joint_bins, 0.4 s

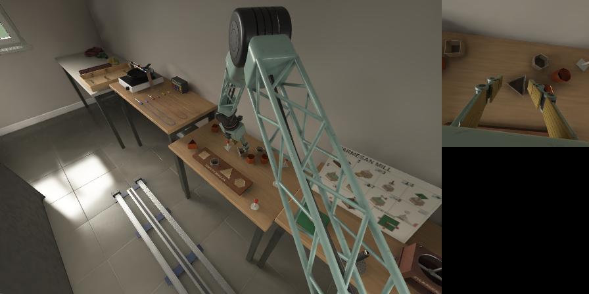R joints -27 60 90 -52 26 -74, 910 318 75, 34 -22 -91, -53 -85 0, 77. Torso joints 159. Base. Head 14 45. Camera 59 231 889, 69 18 -70, 25 -97 0

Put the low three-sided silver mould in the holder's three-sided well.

128 129 127 127 128 129 112 128 128 128 128 128 128
